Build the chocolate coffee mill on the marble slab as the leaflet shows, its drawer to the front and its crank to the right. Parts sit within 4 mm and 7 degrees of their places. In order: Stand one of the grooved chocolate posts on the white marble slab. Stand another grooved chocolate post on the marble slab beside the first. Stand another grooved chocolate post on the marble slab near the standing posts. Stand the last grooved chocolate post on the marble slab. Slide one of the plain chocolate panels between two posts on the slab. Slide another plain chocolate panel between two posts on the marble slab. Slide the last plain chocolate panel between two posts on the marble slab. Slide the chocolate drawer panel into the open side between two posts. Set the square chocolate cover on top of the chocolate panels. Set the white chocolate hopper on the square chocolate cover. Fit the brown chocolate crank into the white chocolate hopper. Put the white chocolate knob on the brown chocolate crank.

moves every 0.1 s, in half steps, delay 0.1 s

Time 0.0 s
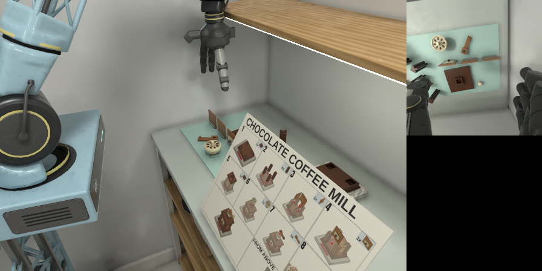C532 R502601507500600500478500598152t500408676i530590678m500590678r470590678e458464423

hold
Ri500503499r500503499
Ri500513494r500513494
Ri500520490r500520490
Ri500527483r500527483
Ri500521485r500521485
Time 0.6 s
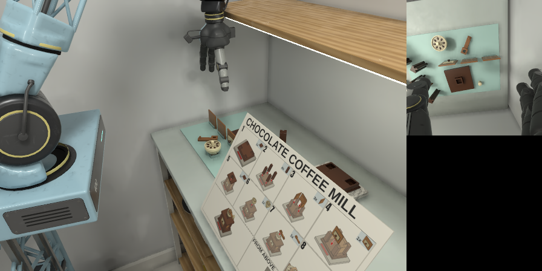C532 R502601507500600501478499598152t500408676i530606671m500590678r470606671e458464423

Ri500513490r500513490
Ri500507494r500507494
hold
Ri500501499r500501499
R501496484t500504500m500497500
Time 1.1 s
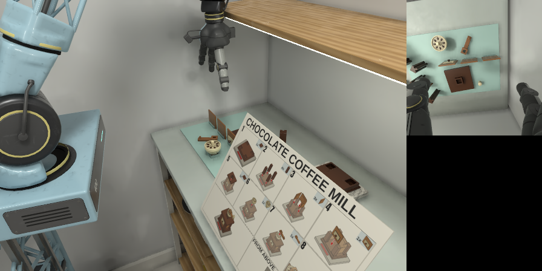C532 R502601507500600501478499598152t500407676i530624657m500590678r470624657e458464423

R501490460t500507500m500493500
R501482429t500510500m500490500
R502474406t500510499m500490499
R505472392t500509499m500490499
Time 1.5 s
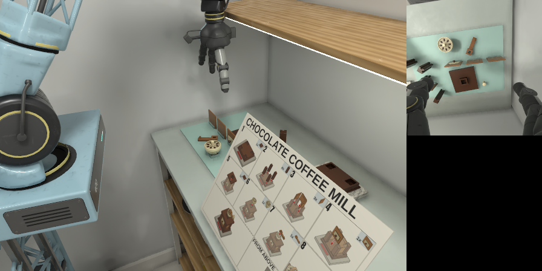C532 R502599499500600501478499598144t500415676i530625657m500582679r470625657e455461418

R503472389t500508500m500490500
R503474391t500507500m500490500
R503474391t500506500m500490500
R503472389t500507500m500489500
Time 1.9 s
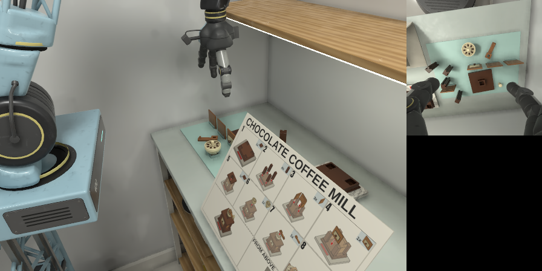C532 R503593477500600501478499598121t500425676i530625657m500569678r470625657e446453403

R503472389t500507499m500489500
R503472391t500508499m500489500
R505474392t500508500m500489500
R503474391t500509500m500489500
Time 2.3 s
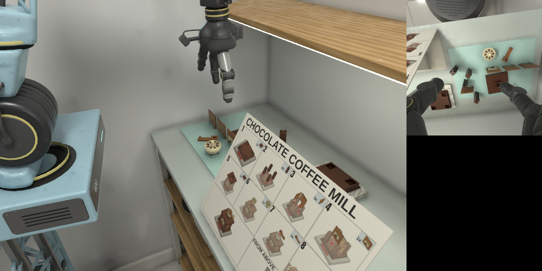C532 R504588453501600501478499598099t500433676i530625657m500556678r470625657e434448392

R503474391t500509500m500489500
R503472391t500509500m500488500
R505472390t500509500m500488500
R503474391t500509500m500488500
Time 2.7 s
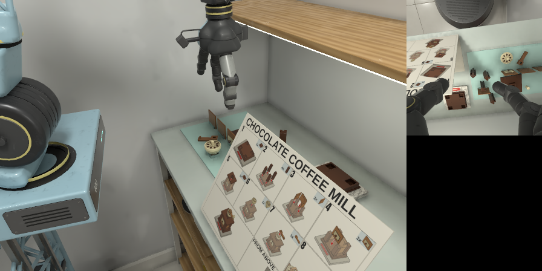C532 R504582430500600501478499598076t500443676i530625657m500542678r470625657e421445385

R502474393t500510500m500495500
R504476406t500511500m500495500
R504482425t500512500m500496500
R503488454t500512500
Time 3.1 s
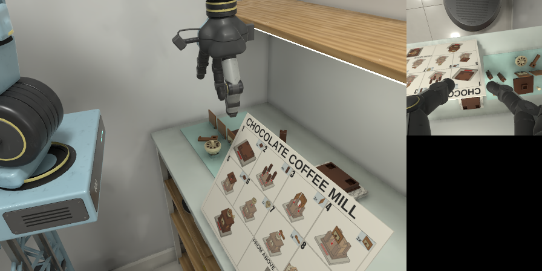C532 R505576408501600501478499598055t500454676i530625657m500532678r470625657e411443382

R502494482t500512500
R501498496t500507498i500497502m500488497r500497502
Rt500501500i500499500m500500501r500499500
Rt500502500i500501499m500503501r500501499
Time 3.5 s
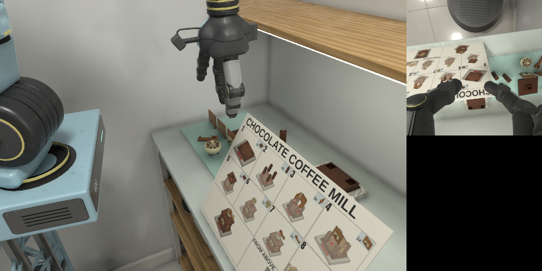C532 R505575402500600501478500598033t500467675i530623658m500524677r470623658e409443382

B500500503
B500500510
B500500521
R499500502 B500500531
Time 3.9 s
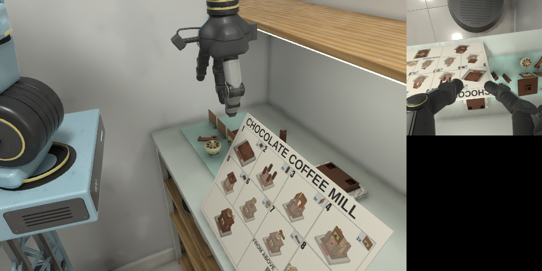C532 R505575404500600500477500597037t500468676i530625656m500529678r470625656e409443382

B500500541
B500500550
B500500558
R499500502 B500500565
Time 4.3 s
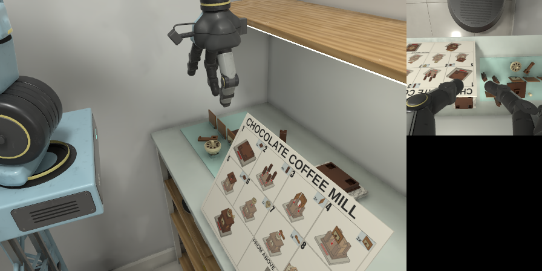C532 R500575419500600500464500593037t500468676i530625657m500529678r470625657e408443385

B500500570
B500500574
B500500577
B500500578
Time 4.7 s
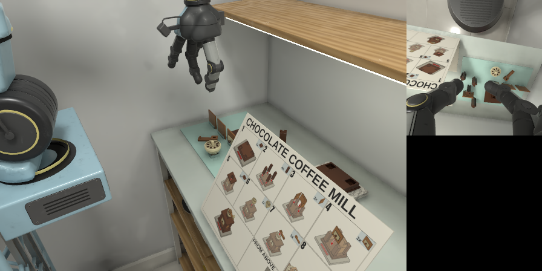C532 R491575439500600500448500586037t500468676i530625657m500529678r470625657e407443388

B500500578
B500500576
B500500572
B500500567
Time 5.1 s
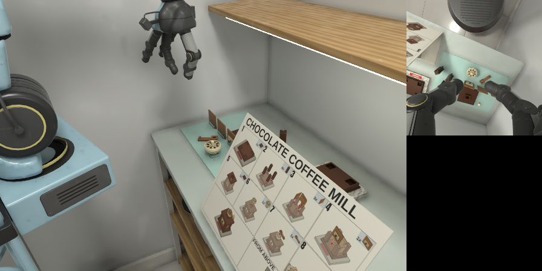C532 R474575460500600500430500572037t500468676i530625657m500529678r470625657e404443392

B500500562
B500500554
B500500546
R502500499 B500500536
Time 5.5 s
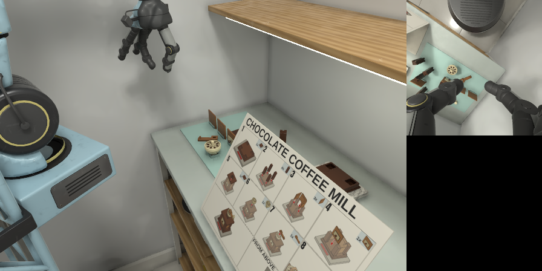C532 R456575475500600500417500556037t500468676i530625657m500529678r470625657e400443395

B500500526
B500500516
R504500498 B498500507
B490500501
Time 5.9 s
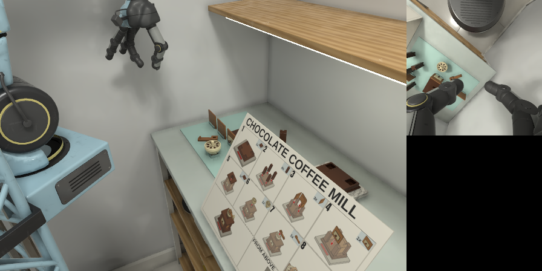C532 R449575480500600500414500551037t500468676i530625657m500529678r470625657e399443396

B477500499
B463500499
B451500499
B443500499
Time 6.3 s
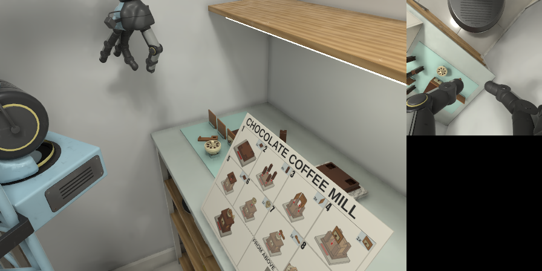C532 R445575472500600500414500551037t500468676i530625657m500529678r470625657e394443388

B439500499
B439500499
B442500500
R500500500 B450500500
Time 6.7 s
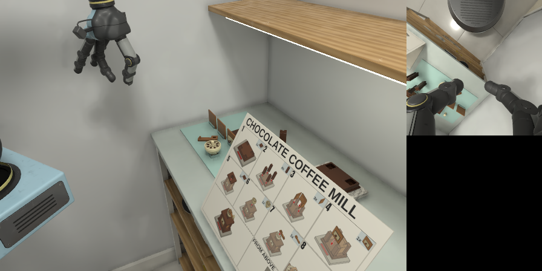C532 R432575451500600500414500551037t500468676i530625657m500529678r470625657e382443367

B462500500
B477500500
hold
hold
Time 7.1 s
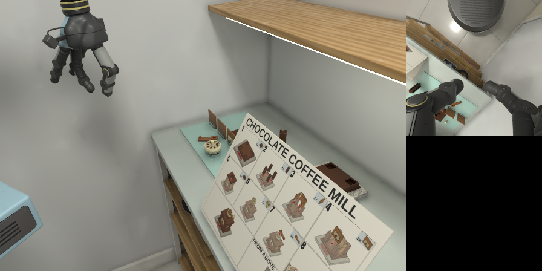C532 R424575436500600501414500551037t500468676i530625657m500529678r470625657e373443352

hold
hold
hold
R500508500e500506500
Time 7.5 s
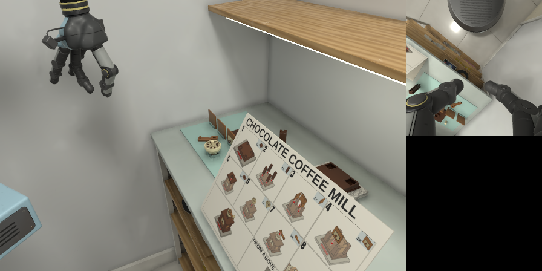C532 R424575436500600500414500551037t500468676i530625657m500529678r470625657e373443352

R500522500e500522500
R500538500e500538500
R500548500e501546502
R500552500e503546503
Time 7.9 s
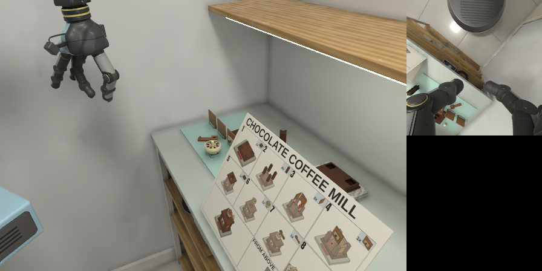C532 R424581436500600500414500551037t500468676i530625657m500529678r470625657e374450353

R500548500e503544501
R500536500e497542497
R500518500e493530494
hold
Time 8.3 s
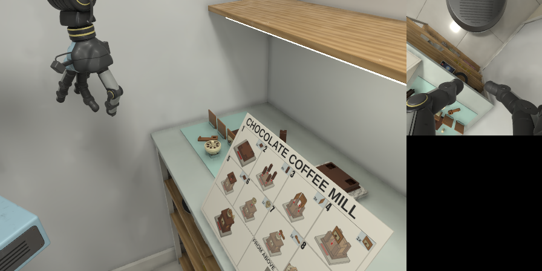C532 R424590436500600500414500551037t500468676i530625657m500529678r470625657e374457353

R500500500
hold
hold
R521506503504504498500
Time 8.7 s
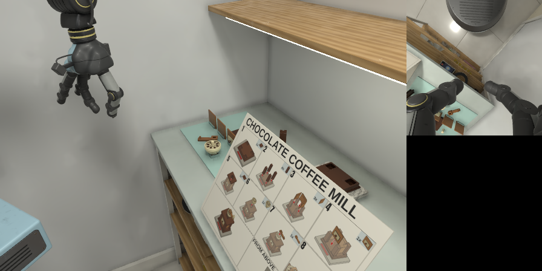C532 R424590436500600500414500551037t500468676i530625657m500529678r470625657e373458352

R547514507507510497500
R575522510511514495500
R591528511514518492500
R597528515516520491500
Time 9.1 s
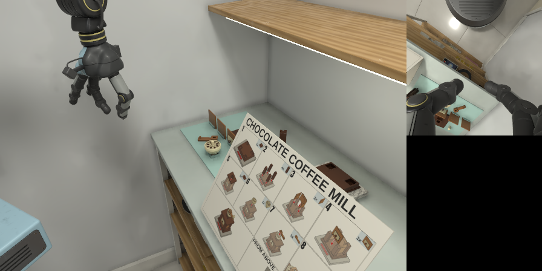C532 R435593438503600506418499557037t500469676i530625657m500529678r470625657e379459357

R599528514515520489500
R599528514515518489500
R601530513514520487500
R601530515514520487500
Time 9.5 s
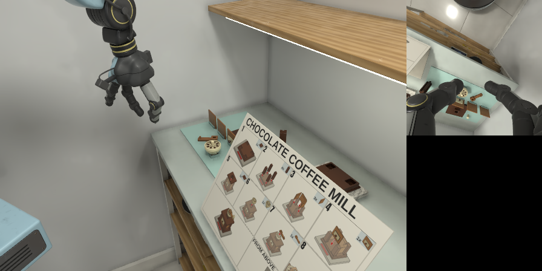C532 R453599441509599514426498567037t500469676i530625657m500529678r470625657e386460362

R600530516514520487500
R599528514515520484500
R599528514515520484500
R600528516513520485500
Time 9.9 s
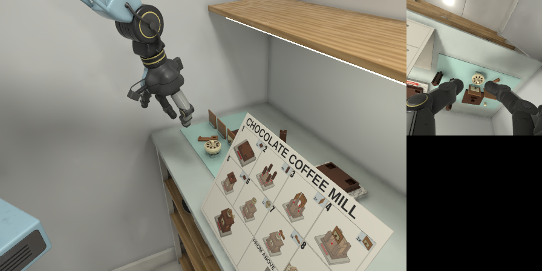C532 R475605444520596521436497577037t500469676i530625657m500529678r470625657e397463369

R600530516511520486500
R601530518512520483500
R598528517512520483500
R598528517510520482500
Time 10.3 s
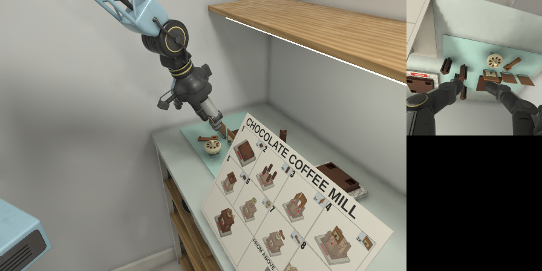C532 R499612448534591525450495586037t500469676i530625657m500529678r470625657e411470380

R599530519510520482500
R599530519510520482500
R600530516510520482500
R593532517508520483500
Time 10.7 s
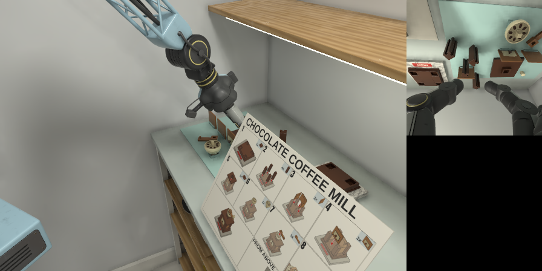C532 R517618451545586525461494592037t500469676i530625657m500529678r470625657e417476390

R584536516506518484500
R560538512505512487500
R536536506502508490500
R514524502
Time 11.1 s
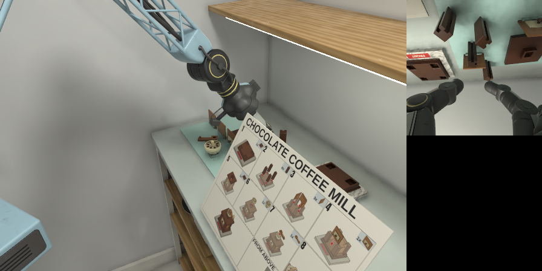C532 R535625454555580523471493596037t500469676i530625657m500529678r470625657e423486404

hold
hold
hold
R496518502502496499500
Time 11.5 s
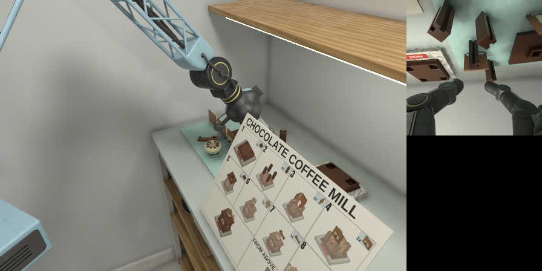C532 R537628454558579522473493596037t500469676i530625657m500529678r470625657e424489408

R496538500502494499500
R497550497500494500500
R495550498499496498500
R496544500
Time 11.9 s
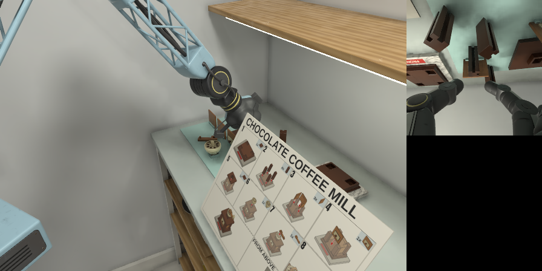C532 R536635454557579524470493595037t500469676i530625657m500529678r470625657e428491409

R498536501
R500520500
R500506500
hold
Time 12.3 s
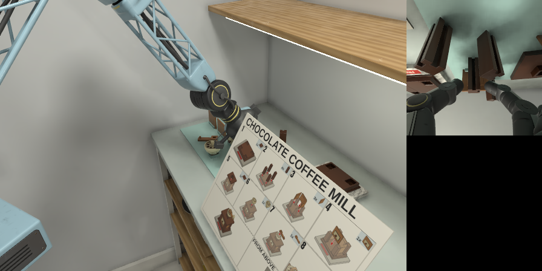C532 R536642454558578524469493595037t500469676i530625657m500529678r470625657e430495412

R500500500t500501500m500498500
Rt500504500m500494500
hold
Rt500504500m500494500
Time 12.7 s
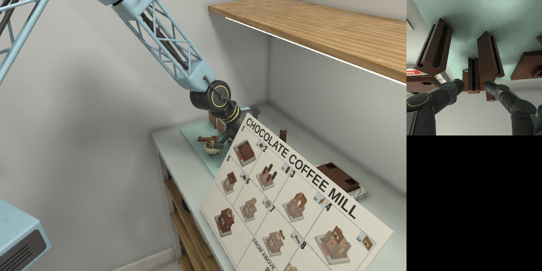C532 R535642454558578524469493595030t500471676i530625657m500525678r470625657e430495412

Rt500504501m500494500
R500500500t500504501m500494500
Rt500505500m500494500
Rt500506500m500494500
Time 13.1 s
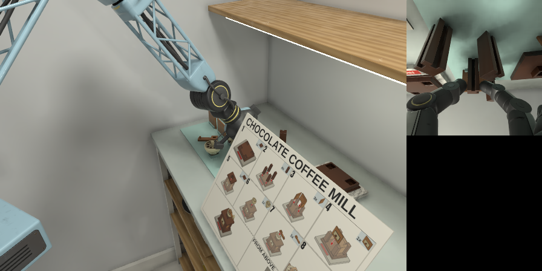C532 R536642454558578524469493595020t500475676i530625657m500519678r470625657e430495412

Rt500503499m500496499
Rt500506498i500496504m500490496r500496504
Rt500510496i500493506m500483492r500493506
Rt500512495i500493506m500481491r500493506
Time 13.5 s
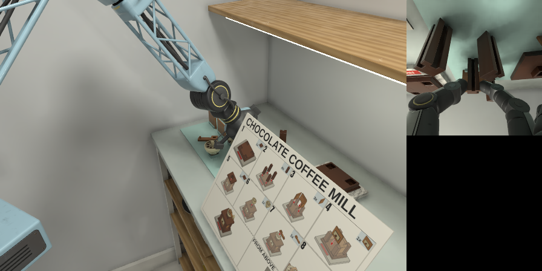C532 R536642454558578524469493595017t500477676i530623658m500517679r470623658e430495412

Rt500513495i500492506m500481492r500492506
Ri500492506r500492506
Rt500512496i500492506r500492506
Ri500492505r500492505
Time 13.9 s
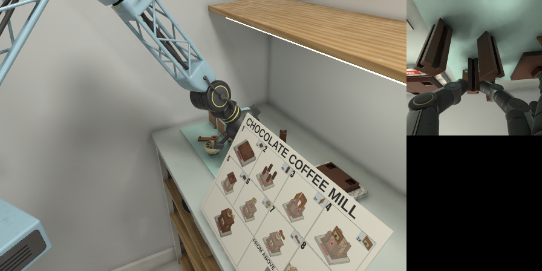C532 R536642454558578524469493595016t500477676i530612667m500517678r470612667e430495412

Ri500492505r500492505
R500496500i500492505r500492505
R505478496499500503500i500492504r500492504
R512456488496500506500
